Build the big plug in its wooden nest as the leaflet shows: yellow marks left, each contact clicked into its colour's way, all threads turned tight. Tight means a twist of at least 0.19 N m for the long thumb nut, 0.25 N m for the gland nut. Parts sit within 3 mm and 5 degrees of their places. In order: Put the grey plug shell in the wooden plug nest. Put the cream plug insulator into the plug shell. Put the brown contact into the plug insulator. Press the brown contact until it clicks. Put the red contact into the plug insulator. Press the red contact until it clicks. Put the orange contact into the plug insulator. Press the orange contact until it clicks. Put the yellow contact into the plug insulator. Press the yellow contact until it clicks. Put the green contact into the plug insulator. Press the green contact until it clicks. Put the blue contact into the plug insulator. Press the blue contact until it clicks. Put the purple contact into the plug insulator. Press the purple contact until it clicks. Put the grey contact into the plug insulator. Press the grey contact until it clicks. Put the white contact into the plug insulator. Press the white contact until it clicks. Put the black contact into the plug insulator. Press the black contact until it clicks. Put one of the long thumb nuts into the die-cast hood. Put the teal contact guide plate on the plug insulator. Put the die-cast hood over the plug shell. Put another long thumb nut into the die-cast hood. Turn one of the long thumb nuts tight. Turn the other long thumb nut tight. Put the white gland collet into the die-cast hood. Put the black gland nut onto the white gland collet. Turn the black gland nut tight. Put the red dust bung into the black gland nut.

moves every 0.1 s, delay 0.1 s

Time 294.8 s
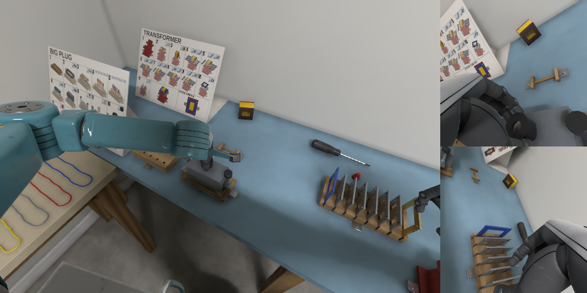C548 R604594286500600501474499597018t515524624i515570625m507543574e633537195 L491615338500600500499500400033t515478624i524430626m507429625e417559311 E515548

L500500500499540500500t501483496i499508498m499508497
L499500500499549500500
L499500500500550500500t500484496i499508499m500508498e471482489
L499500500500546499500
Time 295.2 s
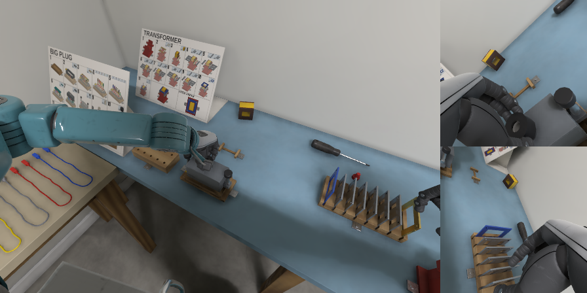C548 R604594286500600501474499597018t515524624i515570625m507543574e633537195 L491615338499600499439499421030t516475624i524430625m506430625e405552307 E515548

L499501500500542499500e491477499
L499501500500539500500
L499500500500536500500
L499500501499535500500
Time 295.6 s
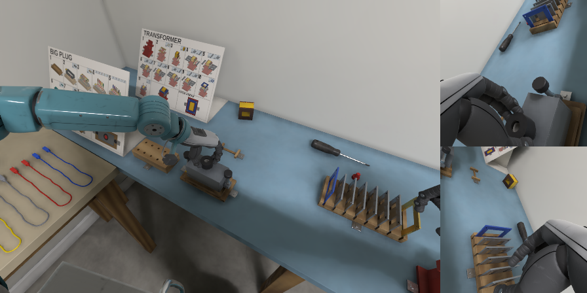C548 R604594286500600501474499597018t515524624i515570625m507543574e633537195 L491615338499600500406499467030t516475624i524430626m506430625e404544308 E515548

L499501501499536500500
L500500501500538500500
L500500500500539500500e520510509
L500500500500544500500
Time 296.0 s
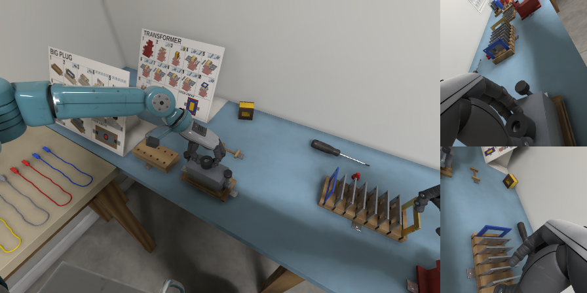C548 R604594286500600501474499597018t515524624i515570625m507543574e633537195 L491615338500600500402500521030t516475624i524430626m506430625e410547311 E515548

L501500500500548500500
L501500500500550500500e544505514
L501500500500551500500
L501500500501551501500
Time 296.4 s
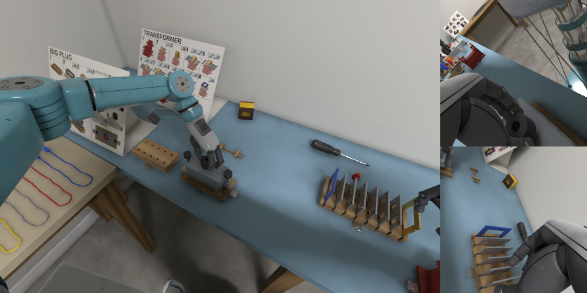C548 R604594286500600501474499597018t515524624i515570625m507543574e633537195 L491615338500600500440500580030t516475624i524431626m506430625e428550316 E515548

L501500500501550501500t498485496i499508498
L501500500501550501500e549496504
L501500500500547501500
L501500500500530501500
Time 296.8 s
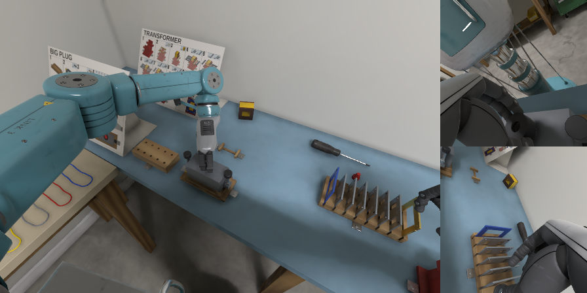C548 R604594286500600501474499597018t515524624i515570625m507543574e633537195 L491615338500600500508500600030t515476624i524431625m506430625e447550318 E515548

L501500500501512501500
hold
hold
L501500500500499500500t499490498i500505499m500505498
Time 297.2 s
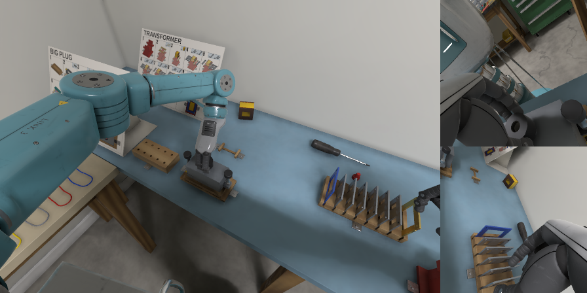C548 R604594286500600501474499597018t515524624i515570625m507543574e633537195 L491615338500600500518500598030t515476624i524431625m506430625e449550318 E515548

L501500500500495500500t500497500i500502500m500502500
L500500500501478500500t500501500i500499500m500499500
L500500500501460500500t500501500i499499500m500499500e466500501
L500500500500452500500t500502500i499498500m500498500
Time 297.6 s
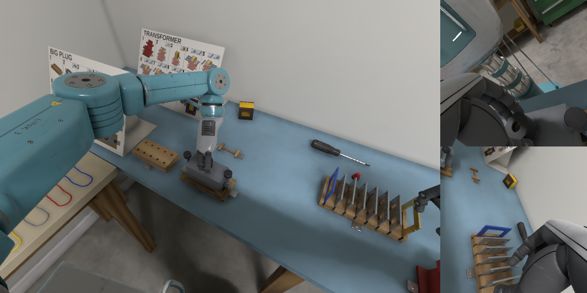C548 R604594286500600501474499597018t515524624i515570625m507543574e633537195 L491615338499600501487499599033t514478624i524429626m506429625e442550318 E515548

L499500500500450500500t501502500i500498500m500497500
L499500500500450500500t501503500i500497500m500497500e450500492
L499500500500450499500
L499500500500450499500t500501500i500498500e452493486
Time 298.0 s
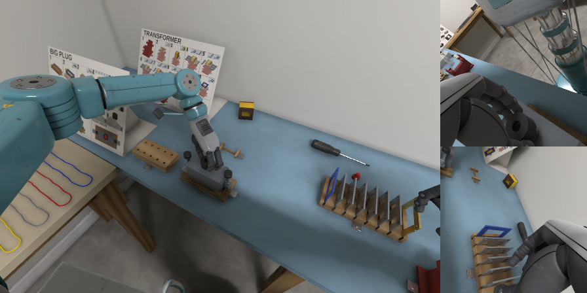C548 R604594286500600501474499597018t515524624i515570625m507543574e633537195 L491615339499600500424499565039t515480624i524426626m507426625e422550315 E515548

L499500499500450499500
L500500499500455499500
L500500500500459500500t500501500e479482492
L500501500500462500500
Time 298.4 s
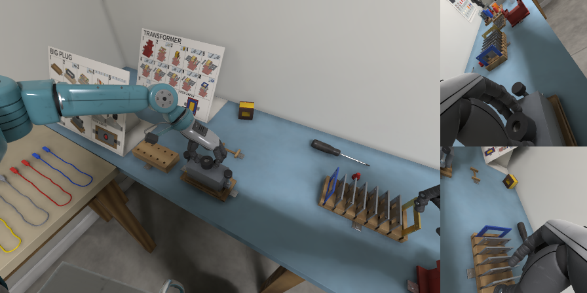C548 R604594286500600501474499597018t515524624i515570625m507543574e633537195 L491615339498600500400498496040t515481624i524425626m507425625e408545310 E515548

L500500499500465499500
L500500498499468499500e490503494
L500500499499466500500e491523492
L500501500500460500500e496534492
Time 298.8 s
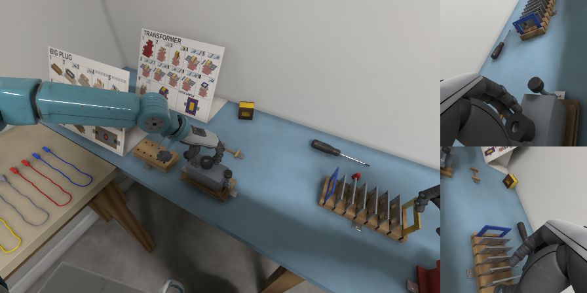C548 R604594286500600501474499597018t515524624i515570625m507543574e633537195 L491616338499600499411499455041t515481624i524425626m507425625e403545308 E515548

L500499502501455500500
L500499502501452500500
L501499501501450500500
L501500501501449500500
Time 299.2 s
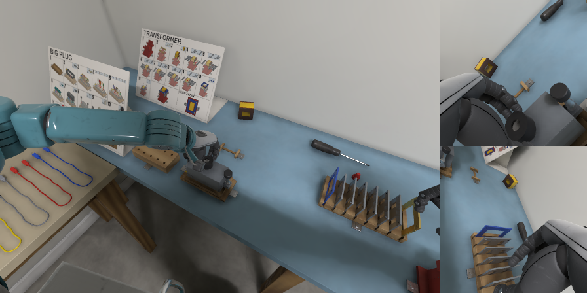C548 R604594286500600501474499597018t515524624i515570625m507543574e633537195 L491615338500600499460499408041t515481624i524425626m507425626e408556308 E515548

L501500501501454500500
L501500500501472501500
hold
hold
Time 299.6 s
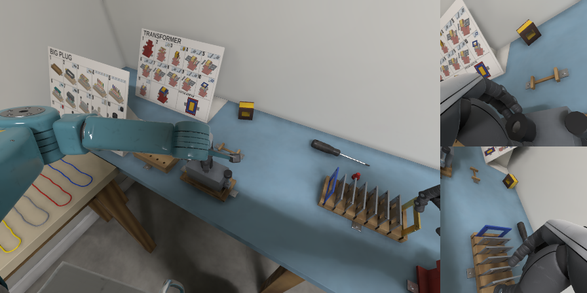C548 R604594286500600501474499597018t515524624i515570625m507543574e633537195 L491615338500600500503500400041t515481624i524425626m507425626e418561311 E515548

hold
Lt500497500i500505500m500504500
L500500500499501500500t500495500i500506500m500505500
Li500506500m500505500
L500500500500501500500t500496500m500501500
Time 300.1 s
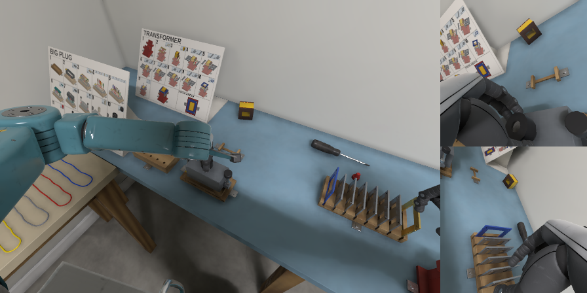C548 R604594286500600501474499597018t515524624i515570625m507543574e633537195 L491615338500600499502499400033t515478624i524430626m507429626e418561311 E515548

Lt500501500m500501499
L500501500500505500500t500494499i499505499m500504499e496495500
L499501500500522500500t501488498i499508498m500508498e481489496
L499500499500539500500t501483496i499510497m500509497
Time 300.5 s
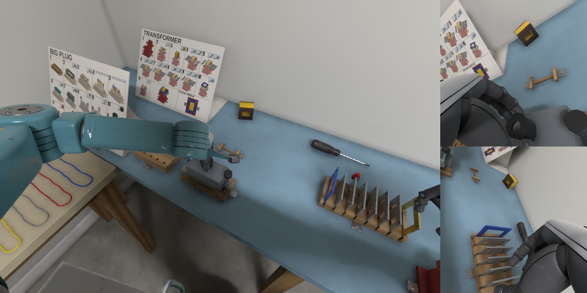C548 R604594286500600501474499597018t515524624i515570625m507543574e633537195 L491615338500600500488500401031t516477624i524431626m507430625e415559310 E515548

L499500499499548500500
L499501499499550500500t500483496i499510498m499509498
L499500500500546499500m499509498e481480494
L499501500500542499500e491476500
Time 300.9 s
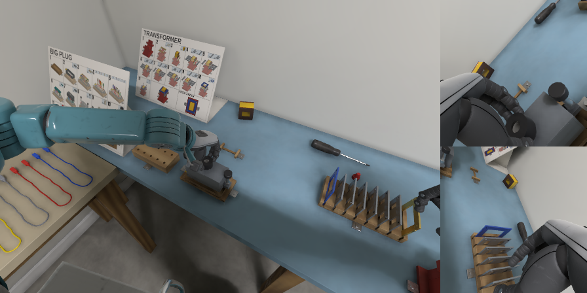C548 R604594286500600501474499597018t515524624i515570625m507543574e633537195 L491615338499600499427499431030t516476624i525432626m506430625e403552306 E515548

L499501500499539500500m500509497
L499501500499537500500
L499501501500535500500
L499501501500536500500
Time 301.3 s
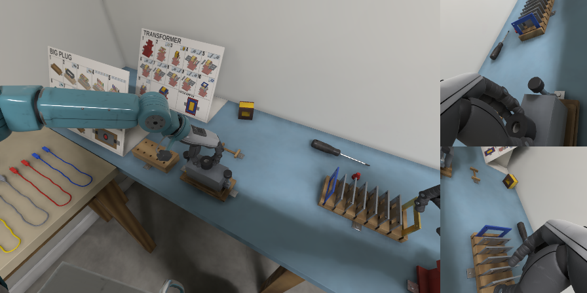C548 R604594286500600501474499597018t515524624i515570625m507543574e633537195 L491615338499600500402499479030t516476624i525432626m506431625e404546308 E515548

L499500501500540500500e517507508
L500500501499543500500
L500501501499546500500
L500500500500549500500
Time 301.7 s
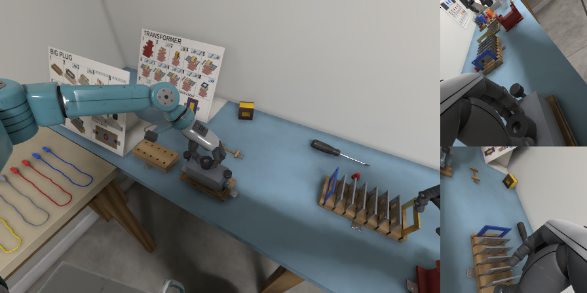C548 R604594286500600501474499597018t515524624i515570625m507543574e633537195 L491616339499600500408499540030t516476624i525432626m506431625e414550312 E515548

L500500500500551500500e546504515
L501500501500551500500
L501500501500550501500
L501500500500550501500t498483495i498510497e551497506
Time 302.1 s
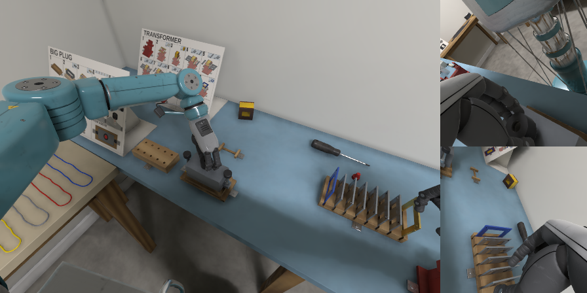C548 R604594286500600501474499597018t515524624i515570625m507543574e633537195 L491615338500600501459500591030t516476624i525432626m506431625e433552317 E515548

L501500500500551501500
L501500501500545501500
L501500500500526501500
hold
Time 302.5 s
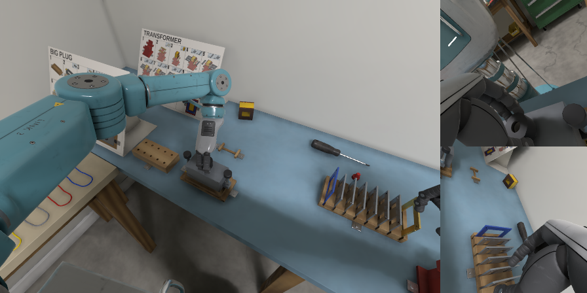C548 R604594286500600501474499597018t515524624i515570625m507543574e633537195 L491616339500600500517500599030t516476624i524432626m506431625e448551318 E515548

hold
hold
Lt500489498i499506499m500505499
L501500500500495500500t500497500i500502500m500501500
L501500500500478500500t500501500i500499500m500499500
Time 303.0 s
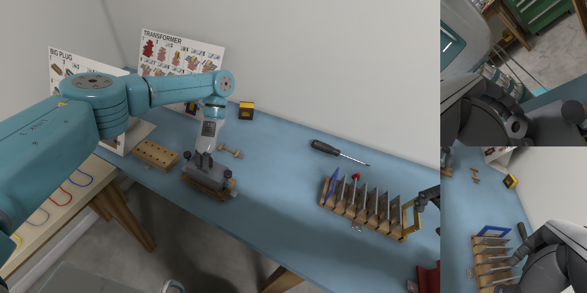C548 R604594286500600501474499597018t515524624i515570625m507543574e633537195 L491616338500600501517500599030t515476624i524432626m506430626e448551318 E515548

L501500500500460500500t500501500i500499500m500499500e469501501
L500500500500452500500t500502500i499498500m500498500
L499500500500450500500t500502500i499498500m500497500
L499500500500450500500t501504500i500497500m500496500e450500492
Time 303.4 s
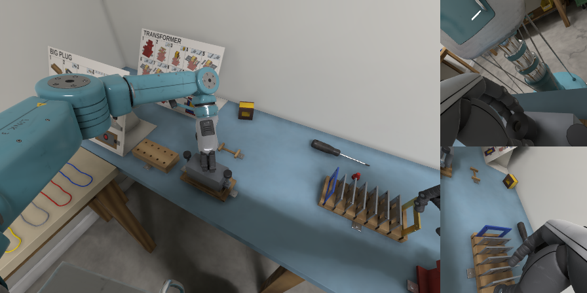C548 R604594286500600501474499597018t515524624i515570625m507543574e633537195 L491616338499600501461499592035t515479624i524429626m506428626e432552317 E515548

L499500500500450499500
L500500500500450499500t500501500i500497500e453494486
L499500500500451499500
L499499499500455499500
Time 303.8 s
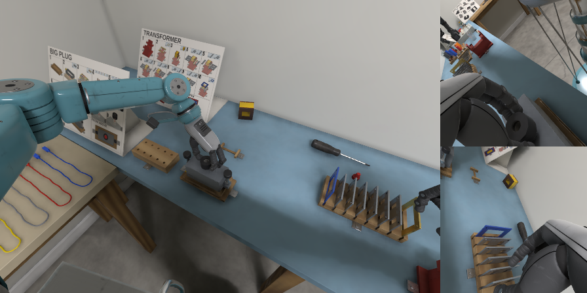C548 R604594286500600501474499597018t515524624i515570625m507543574e633537195 L491616339499600500409499541041t515482624i524426626m506425626e413549312 E515548

L500500499500459500500i500500499e478482492
L500500500500462500500
L500500499500464499500
L501500498499466499500e489506493
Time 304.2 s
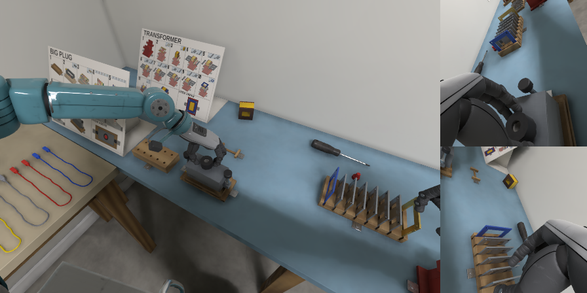C548 R604594286500600501474499597018t515524624i515570625m507543574e633537195 L491616338499600500401499483041t515481624i524425625m506425626e405542309 E515548

L501500499499465500500e491525491
L500501501500459500500e495534491
L500500502501454500500
L500499502501452500500
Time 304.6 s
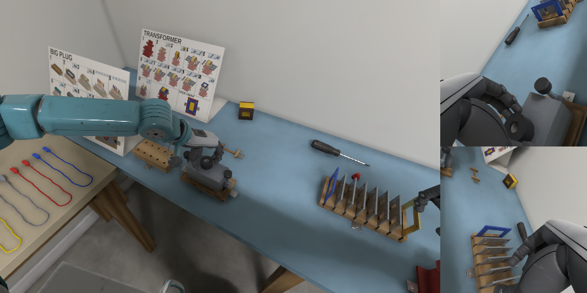C548 R604594286500600501474499597018t515524624i515570625m507543574e633537195 L491616338499600499426499433041t515481624i524425625m506425626e404554306 E515548

L501499501501450500500
L501500501501449500500
L501500500501456500500e535515511
L500500500500475501500
